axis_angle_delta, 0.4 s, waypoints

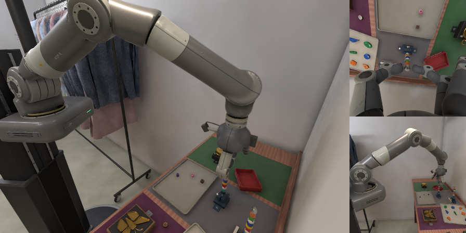R 739 -107 1037, 0 0 -100, 52 86 0, 20, tips 0 -23 158, 30 123 159, 0 20 160, -30 123 158. Base. Camera 588 -534 1431, -6 90 -42, 100 6 0

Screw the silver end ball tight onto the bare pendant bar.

position: -0.1 0.1 -0.1; rotation: 0.00 0.00 1.00 46.5; gripper: 2.0; thumb: 0.0 -0.1 -0.1; index: 0.0 0.2 -0.2; middle: 0.0 0.0 0.0; ring: 0.0 0.1 -0.1
base: 0.0 0.0 0.0
